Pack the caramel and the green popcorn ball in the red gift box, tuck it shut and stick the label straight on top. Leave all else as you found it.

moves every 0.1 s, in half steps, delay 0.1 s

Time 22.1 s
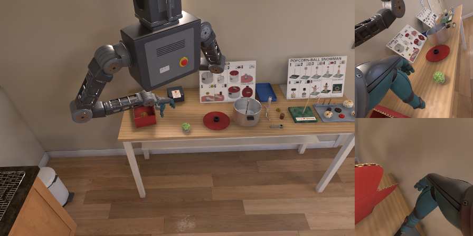C543 R445749628498600503446496584096t515488623i521606624m504606625r487607622e549703585 L475758537510599509429513431083t515502624i521404625m504404625r488403622e369701482

L603572519497508503500e592554553
L587582519498506501500e583540546
L568586518500504500500
L540578510
L519560505500502500500
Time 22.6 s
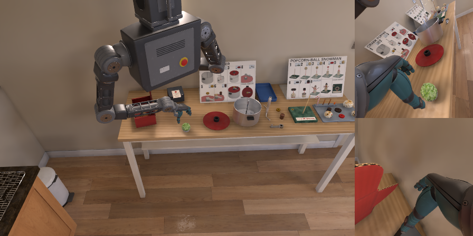C543 R445749628498600503446496584096t515488623i521606624m504606625r487607622e549703585 L496779542508599507425511434083t515502624i521404625m504404625r488403622e391711491

L503534501
L500510500
hold
hold
L498518494
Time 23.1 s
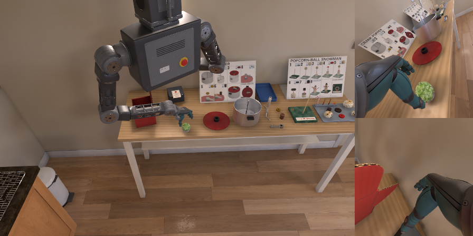C543 R445749628498600503446496584096t515488623i521606624m504606625r487607622e549703585 L496783542508599507425511435083t515502624i521404625m504404625r488403622e393711491

L498536490t500496500i500505500m500505500r500505500
L500542489
L500540496t500490500i500510500m500510500r500510500
L499536498497498499500t500497500i500501500m500501500r500506500
L500530500t500492500i500504500m500502500r500506500
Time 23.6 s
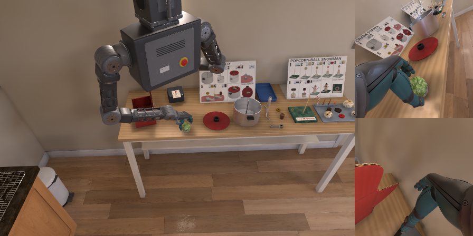C543 R445749628498600503446496584096t515488623i521606624m504606625r487607622e549703585 L496794540508599506425510434067t515494625i521413626m504412625r488413622e396712489

L500518500500500500500t500499500i500499500
Lt500496500i500504500m500503500
Lt500499500m500504500
Lt500497500i500502500m500501500r500502500
Lt500497500i500504500m500504500r500505500
Lt500496500i500504500m500505500r500505500
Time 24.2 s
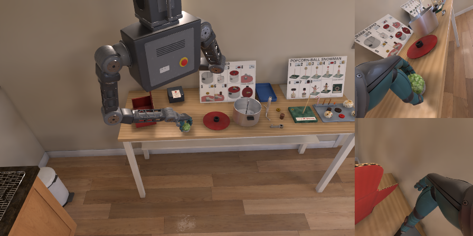C543 R445749628498600503446496584096t515488623i521606624m504606625r487607622e549703585 L496796540508599506425510434060t515490625i521416626m504415625r488417622e397713489

Lt500496500i500504500r500505500
Lt500496500i500505500m500505500r500505500
Lt500496500i500505500m500505500r500505500
Lt500501500i500505500m500501500r500505500
Lt500496500i500501500r500502500
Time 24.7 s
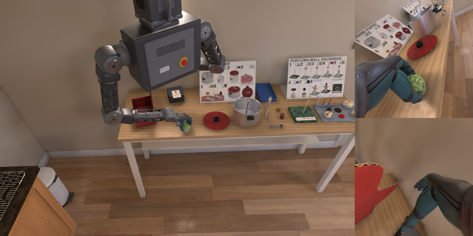C543 R445749628498600503446496584096t515488623i521606624m504606625r487607622e549703585 L496796540508599506425510434051t515487625i521421626m504421626r488425622e397713489

Lt501490498i500503499m500501499
Lt501485498i500505499m500503499r500499500
Lt501487498i500506499m500504499
Lt500488499i500509499m500507499r500501500
hold
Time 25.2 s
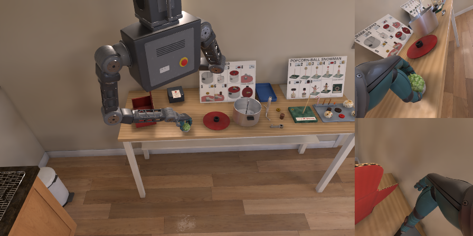C543 R445749628498600503446496584096t515488623i521606624m504606625r487607622e549703585 L496796540508599506425510434049t515484624i521421625m504420625r488425622e397713489

hold
Lr500501500
R499502498498500501500 L500496500
R500506494493504509500 L499474498e484498504
R500512489489508522500 L493448494e469494504
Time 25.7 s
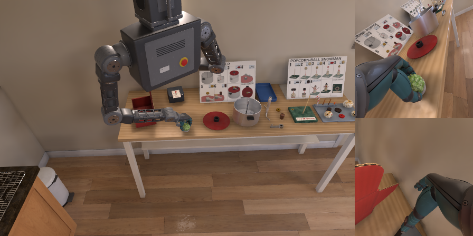C543 R445750628496600501447497584096t515488623i521606624m504606625r487607622e549703584 L496794540508599507425510434048t515485624i521422625m504421625r488427622e396712490

R499522481483512533500 L474426483499502503500
R497528475476514542500 L453414469500504506500t501486498m501506499r500501500
R495534472474516549500 L432416458499504509500
R499536470473518552500 L419422455499504509500
R499536470474516549500 L407430455499506509500e406448471
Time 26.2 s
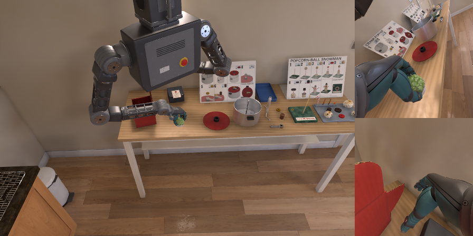C543 R443757621457589484460497592096t515488623i521606624m504606625r487607622e558702572 L482772532503600506423506436047t515484624i522423625m504421625r488428622e378706484

R497532475477514544500 L399436458499508509500e403438474
R497524482482512535500 L393442470499510509500
R499518486486510525500 L390448477499510509500
R499510492 L386454494499512509500
L385462509501514508500
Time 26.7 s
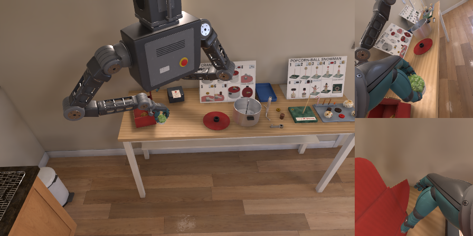C543 R441762615433571478469501595096t515488623i521606624m504606625r487607622e559703565 L453757525496600506417500444047t515484624i522423625m504421625r488428622e353685476

R500500500500500500500 L388472532500516506500
L393484551500518504500e441410526
L406498577501520504500e455428555
L419514593501518502500e468448577
L440526604500518500500e480464601
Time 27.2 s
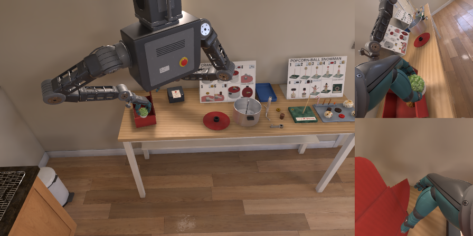C543 R441762615433571478469501595096t515488623i521606624m504606625r487607622e559703564 L426754541493599509409497458047t515484624i522423625m504421625r488428622e339664486

L452534607499518498500e493468621
L467544606499516498500e507474631
L474550603499512498500e521486623
L486558598501512497500e534514596
L491564596501512497500e543552560
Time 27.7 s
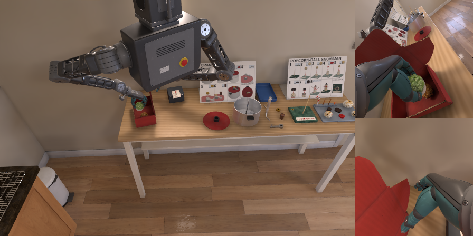C543 R441762616433571478469501595096t515488623i521606624m504606625r487607622e559703564 L417767570496599510404499471047t515484624i522423625m504421625r488428622e342660517

L498576587499510498500e553580537
L502586575499508498500e563590529
L503584551501506497500e559576519
L502574527
L499562509
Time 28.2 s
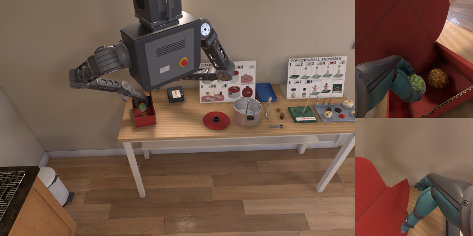C543 R441762615433571478469501595096t515488623i521606624m504606625r487607622e559703564 L417788587498600510403500477047t515484624i522423625m504421625r488428622e357680523

L500550500t501488498i499507499
L499532498t500495500i499503500m500502500
L498512501t500501500i500499500m500499500
Lt500502500i500497500m500497500r500497500
R500500500 Lt500504500i501495500m500495500r500495500
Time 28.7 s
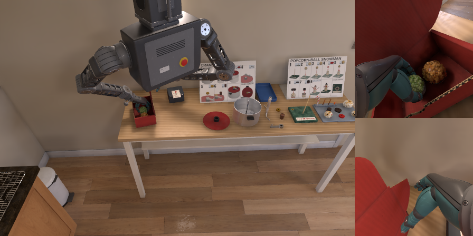C543 R441762615433571478469501595096t515488623i521606624m504606625r487607622e559703564 L417795587498599510403500477051t515487625i521421625m504420625r488427622e362686523

Lt500509500i500490500m500490500r500486500
Li500492500m500493500r500486500
Lt500505500i499496500m500497500
Lt500501500
hold
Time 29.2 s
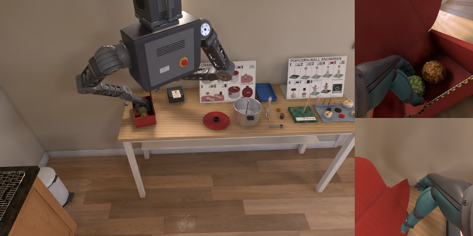C543 R441762616433571478469501595096t515488623i521606624m504606625r487607622e559703565 L417795587498599510403500477067t515495625i521413625m504412625r488412622e362686523

hold
L500504500
L500518500
L501530502
L501534502
L500530500
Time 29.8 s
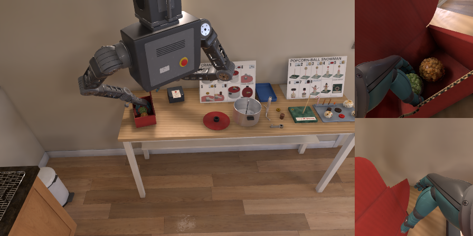C543 R441762616433571478469501595096t515488623i521606624m504606625r487607622e559703565 L417800587498599510403500477067t515494625i521413625m504412625r488412622e366690522

L500522500
L497522499t500498500i500498500
Lt499497500
Lt499496500
Li499497501
L497522497t498495500
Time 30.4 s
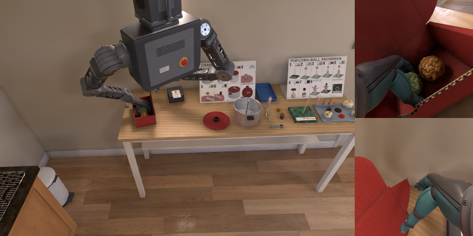C543 R441762616433570478469501595096t515488623i521606624m504606625r487607622e559703565 L417800588498600510403500478068t516496624i522414625m504412625r488412622e367690523

R497498499
R478500494 L499520496i499497501
R460500490501498502500 L499516496t498495501i498497501
R456500492501490502500 L499512496t497495501
R461500494502480499500 L501510497i499498500
